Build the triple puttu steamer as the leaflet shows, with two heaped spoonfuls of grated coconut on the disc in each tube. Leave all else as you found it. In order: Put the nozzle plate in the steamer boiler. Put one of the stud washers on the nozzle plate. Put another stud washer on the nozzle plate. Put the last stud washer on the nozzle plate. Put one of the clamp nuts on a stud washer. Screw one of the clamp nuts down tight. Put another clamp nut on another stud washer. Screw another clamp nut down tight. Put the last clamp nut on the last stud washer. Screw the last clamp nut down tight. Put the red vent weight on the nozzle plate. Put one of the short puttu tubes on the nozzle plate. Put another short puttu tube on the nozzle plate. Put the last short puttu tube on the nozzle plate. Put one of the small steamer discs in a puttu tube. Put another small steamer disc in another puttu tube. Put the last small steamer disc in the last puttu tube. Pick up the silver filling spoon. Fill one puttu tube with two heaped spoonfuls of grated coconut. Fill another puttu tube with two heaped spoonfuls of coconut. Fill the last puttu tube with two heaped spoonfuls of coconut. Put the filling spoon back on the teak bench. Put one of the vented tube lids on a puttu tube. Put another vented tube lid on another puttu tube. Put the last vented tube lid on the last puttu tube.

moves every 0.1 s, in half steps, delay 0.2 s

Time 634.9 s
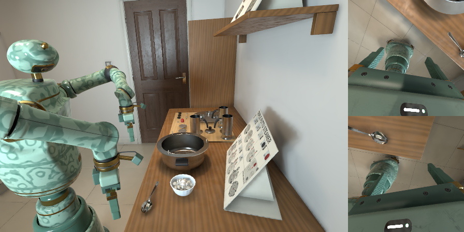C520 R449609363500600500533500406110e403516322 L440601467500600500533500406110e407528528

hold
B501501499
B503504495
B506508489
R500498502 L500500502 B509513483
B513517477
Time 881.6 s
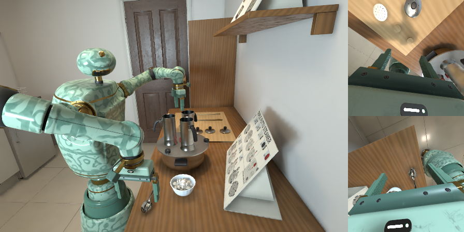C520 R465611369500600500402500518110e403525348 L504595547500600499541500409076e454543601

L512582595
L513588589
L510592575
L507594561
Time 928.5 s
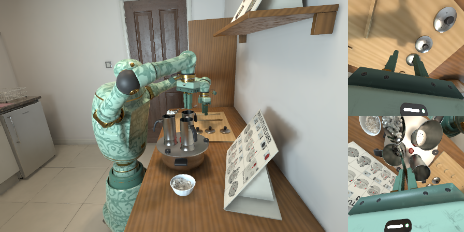C520 R510570474499600498426501568010e456527429 L548614571500600500523500403040e507558631

R463508583504464498500
R464510575504466498500
R469510560504474500500
R479508542502484500500
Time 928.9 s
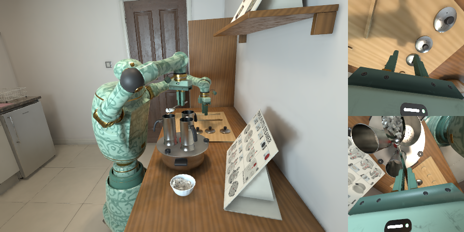C520 R502572491500600500412500547010e459526433 L548614571500600500523500403040e507558631

R490504521502492500500
hold
hold
hold
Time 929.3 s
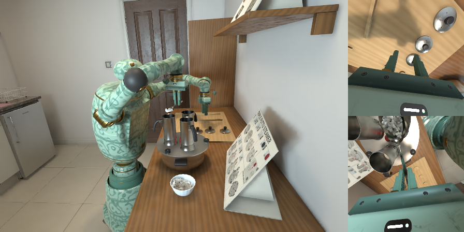C520 R500573495500600501409500542010e461527435 L548614571500600500523500403040e507558631

hold
hold
hold
R496488502515500491500
R494476504529500484500
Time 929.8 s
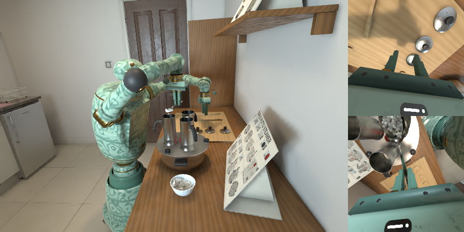C520 R500573495500600502409500542010e461527435 L548614571500600500523500403040e507558631

R494472498535500483500
R495474492535500485500
R495478490535500485500
R495478488535500483500
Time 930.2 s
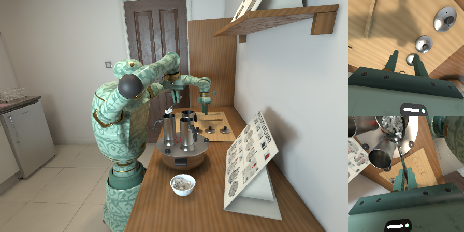C520 R500568495512596524409500542010e456533423 L548614571500600500523500403040e507558631

R493478485537500483500
R491478483537500485500
R491482481535500485500
R490484479535500483500
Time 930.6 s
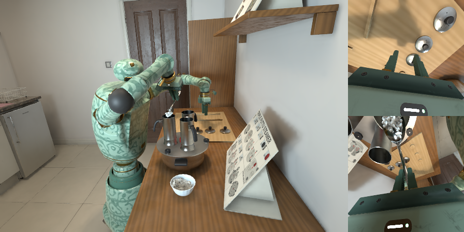C520 R498563492523584549409500542010e448545410 L548614571500600500523500403040e507558631

R488484477535500483500
R488486475535500483500
R488488473535500485500
R486490473535500485500
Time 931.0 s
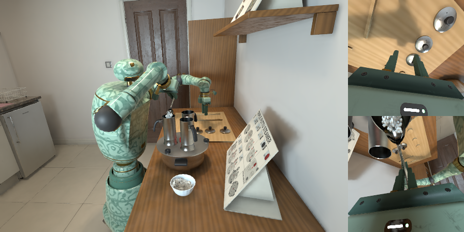C520 R496560487532565569409501542010e437557400 L548614571500600500523500403040e507558631

R486492471535500483500
R484494469535500483500
R484496469535498483500
R486498471533498485500
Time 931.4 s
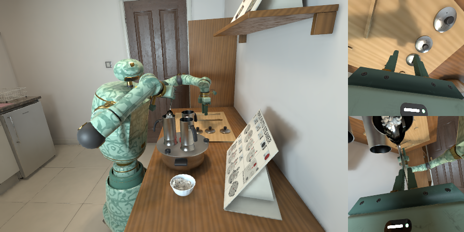C520 R493559481539540583409500542010e422568395 L548614571500600500523500403040e507558631

R491498481521500490500
R496498494
hold
R500496504498500502500
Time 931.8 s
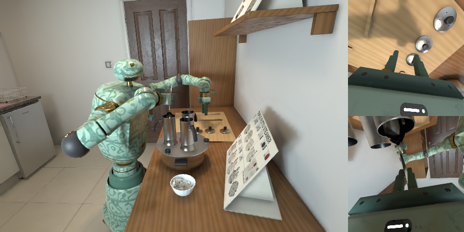C520 R491558477541523588409501542010e412573394 L548614571500600500523500403040e507558631

R503476512490500505500e528482500
R506456523481500511500e562464507
R512442531475500512500e577448512
R514438525473502512500
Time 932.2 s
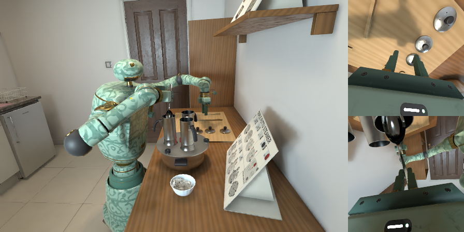C520 R492554479540531586409500542010e418569394 L548614571500600500523500403040e507558631

R524450482481518509500
R535468435492536505500
R544494401498548502500
R549514388498554500500
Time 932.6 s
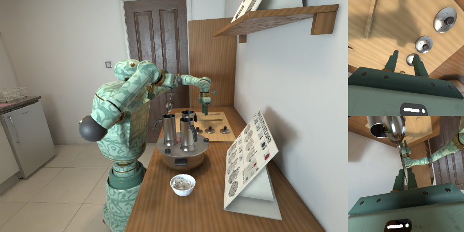C520 R498544476547546575415500553010e426560397 L548614571500600500523500403040e507558631

R552534380498558502500
R552548378498558502500
R548560379498556502500
R544570379498556502500
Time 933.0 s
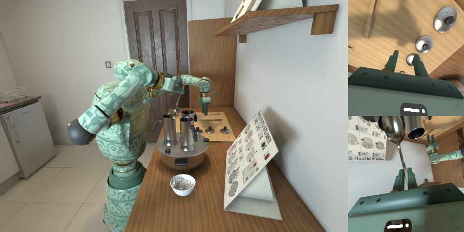C520 R509550451572547551443500582010e416563395 L548614571500600500523500403040e507558631

R539580385498554502500
R534588394498548502500
R530600404500544502500
R525610416500540502500
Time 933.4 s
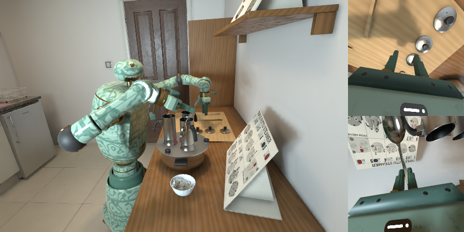C520 R519568425586548517481500598010e409568394 L548614571500600500523500403040e507558631

R517618435498530502500
R512616455498520502500
R506596474500512502500
R501568488
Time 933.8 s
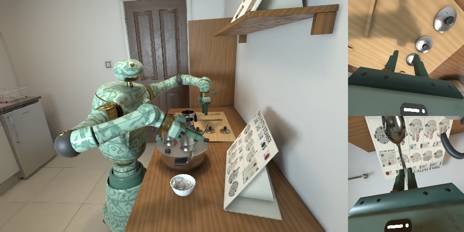C520 R523592412587549500500500600010e406573394 L548614571500600500523500403040e507558631

R498536498
hold
R498502502
hold
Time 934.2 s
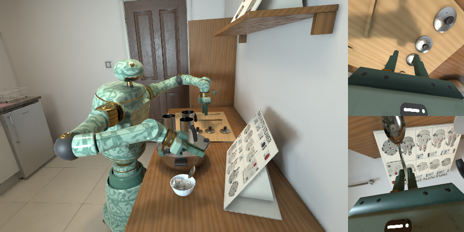C520 R523598411587549499501500600010e405575394 L548614571500600500523500403040e507558631

R498504500
R498526504
R495550508498500500500
R493558509498500502500
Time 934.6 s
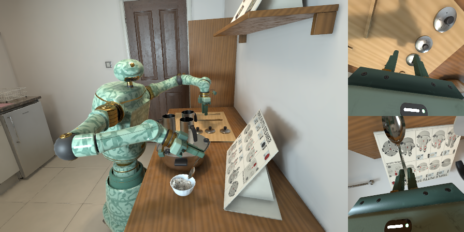C520 R523602412587549499501500600010e405575394 L548614571500600500523500403040e507558631

R493554509499500508500
R499546510501500518500e522496498
R509538511502500530500
R511530511501500536500
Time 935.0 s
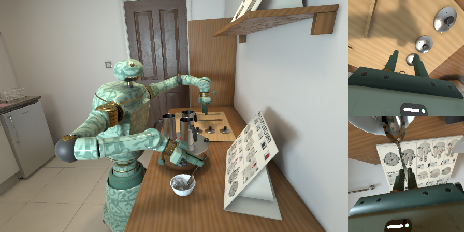C520 R522613414582557499501500600010e407576394 L548614571500600500523500403040e507558631

R509530511501500538500
R506528506501500538500
R504528504503500538500
R504530502503500536500
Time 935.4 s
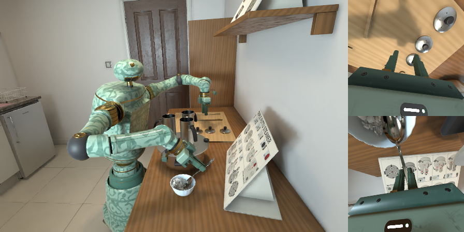C520 R524619415566575499501501600010e419575394 L548614571500600500523500403040e507558631

R506530502501500536500
R502526502501500536500
R498520502499502534500
R498516502500502530500
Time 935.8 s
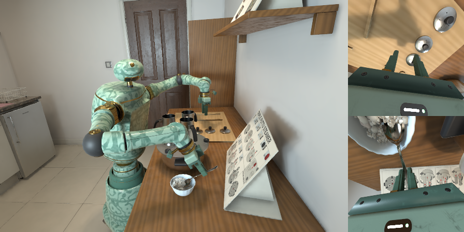C520 R525626415543590500501500600010e432573397 L548614571500600500523500403040e507558631

R498512502502500528500
R500510500502500528500
R502510498500500530500
R502510498499500532500
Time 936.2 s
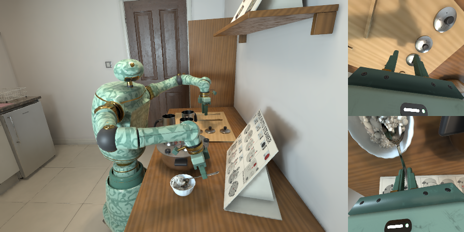C520 R525629415522598500502500600010e442571401 L548614571500600500523500403040e507558631

R502510496499500532500
R502508494501500534500
R501504490499500534500
R499496486492500529500
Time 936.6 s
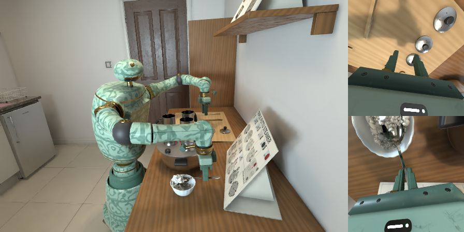C520 R526632413497600500502500600010e456569408 L548614571500600500523500403040e507558631

R495488484486500523500
R497474492501500510500
R500462500518500495500
R502458500513500485500
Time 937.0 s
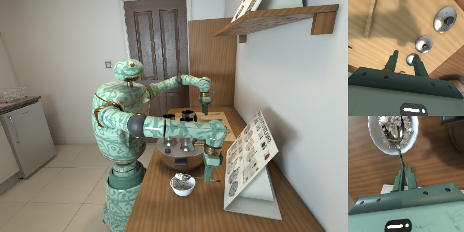C520 R526629411481598496501504600010e464566416 L548614571500600500523500403040e507558631

R502462498499500484500
R500474500495500490500
hold
hold
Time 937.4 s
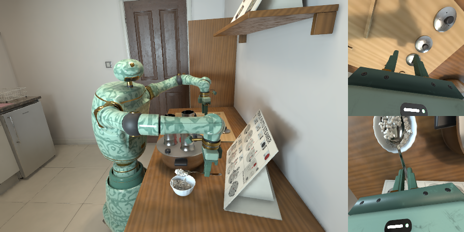C520 R526622411490600501501500600010e459563412 L548614571500600500523500403040e507558631

hold
hold
R500496502
R500480504
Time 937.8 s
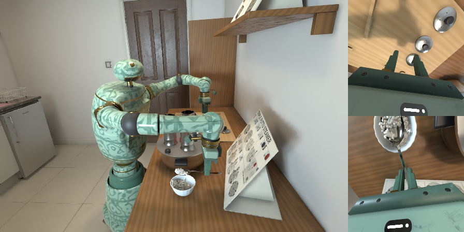C520 R526622411491600500501500600010e459563412 L548614571500600500523500403040e507558631

R500458506
R499432510498498500500
R501412516500496500500
R504402528500494500500
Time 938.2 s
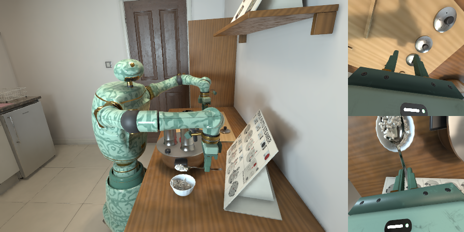C520 R526612412491600500501500600010e459559412 L548614571500600500523500403040e507558631

R505400541500490500500
R506404555500484498500
R505414565500482498500
R506422575500480498500
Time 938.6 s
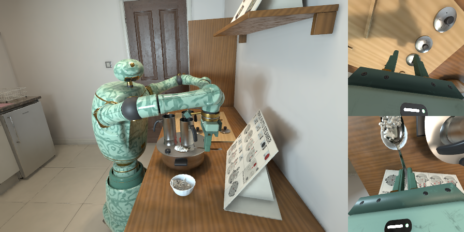C520 R528593420492600499494500600010e460547418 L548614571500600500523500403040e507558631

R507430583502478498500
R507440589502478498500
R507448593500476498500
R506456599500474496500
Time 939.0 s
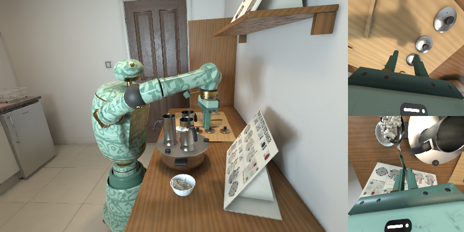C520 R530577439494600498476500597010e463539426 L548614571500600500523500403040e507558631

R506464603502474496500
R506470605502474496500
R504476605502472498500
R504482607502472496500
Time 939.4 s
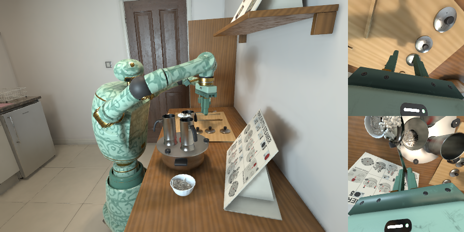C520 R531571458496600498460501592010e467533436 L548614571500600500523500403040e507558631

R501488608504472496500
R500496606504472496500
R500502606502470496500
R498506600502472498500
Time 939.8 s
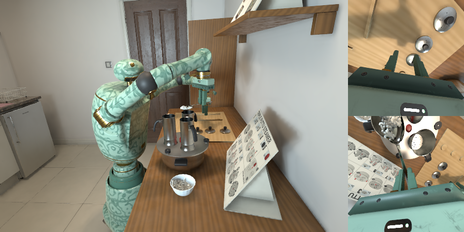C520 R532568484499600499439500579010e472532447 L548614571500600500523500403040e507558631

R499512588502474498500
R499516564502482498500
R499518540502490498500
R499510518
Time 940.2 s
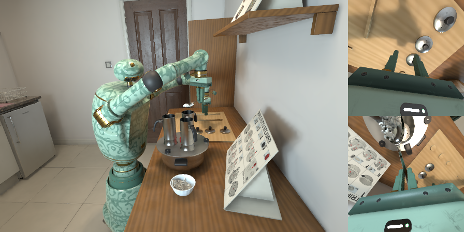C520 R532571501500600500427500569010e476533458 L548614571500600500523500403040e507558631

R498502506
hold
hold
hold
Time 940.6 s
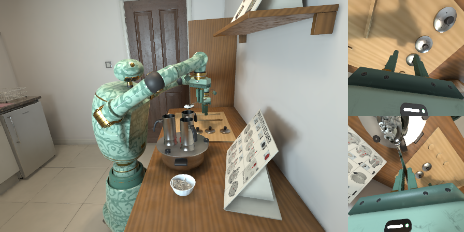C520 R532572502501600500427500568010e476534458 L548614571500600500523500403040e507558631

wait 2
R500486498513500489500
R500474498524500478500
R496468494530500472500
R493470491530500472500
R493474491528500474500
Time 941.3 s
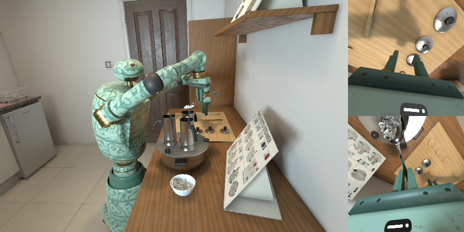C520 R532569502511599512426500568010e474536447 L548614571500600500523500403040e507558631

R491476489528502474500
R489478487528502474500
R487480485528500474500
R485482485528500474500e475560434 Le500502500
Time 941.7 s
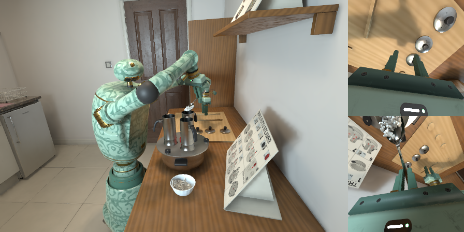C520 R530563500533588534427501568010e469543430 L548614571500600500523500403040e507558631

R483484483530500472500e473564438
R483486481530500472500
R481486480528500474500
R480488478528500474500
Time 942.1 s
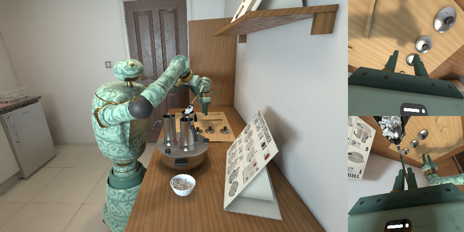C520 R527560497547573550427501568010e463556416 L548614571500600500523500403040e507559631

R480490476528500474500
R480492474528500474500
R478494474528500472500
R476496474528500472500
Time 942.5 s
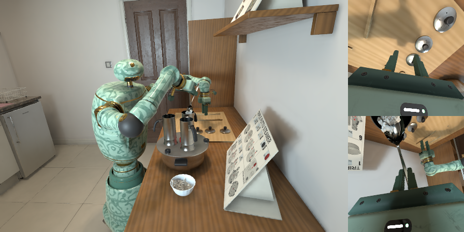C520 R523558492559550563427500568010e453569406 L548614571500600500523500403040e507559631

R476498476528500474500
R485500485517498483500
hold
R500498502500500500500
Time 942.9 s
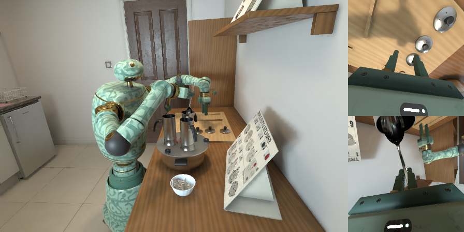C520 R518557487566524571427500568010e442581400 L548614571500600500523500403040e507559631

R502494504
R507476509491500507500
R515456517485500515500
R518442528478500520500
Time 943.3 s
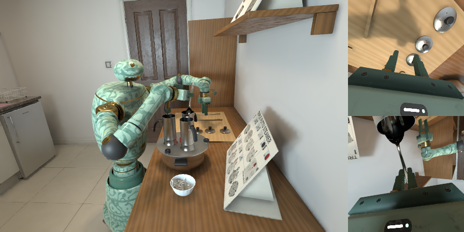C520 R519557488566524571427500568010e444579401 L548614571500600500523500403040e507559631

R519440520476502522500
R516450475478512522500
R514468425482526521500
R517490389482540521500
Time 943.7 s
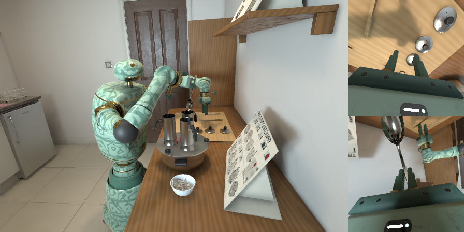C520 R523545491562545565427500569010e454562408 L548614572500600500523500403040e507558631

R520508375482550525500
R523522365484556527500
R519534359488558525500
R514548355490556521500
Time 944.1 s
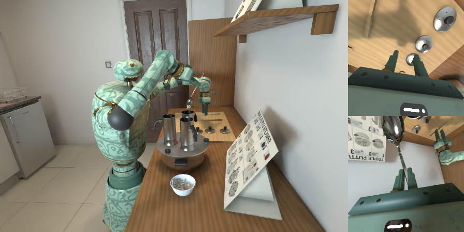C520 R528544467568562538452499588010e447552406 L548614571500600500523500403040e507559631

R509558356495554518500
R502566368497546512500
R497576383498534506500
R492586403498520496500
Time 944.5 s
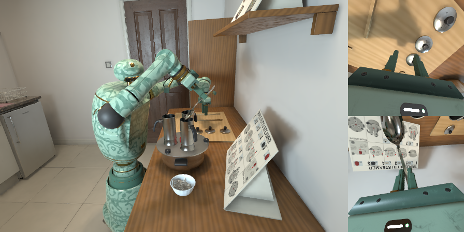C520 R531554437567574508489499599010e440554402 L548614571500600500523500403040e507559631

R488594421499508490500
R485598439499502482500
R482600454498500478500
R478600468498500474500
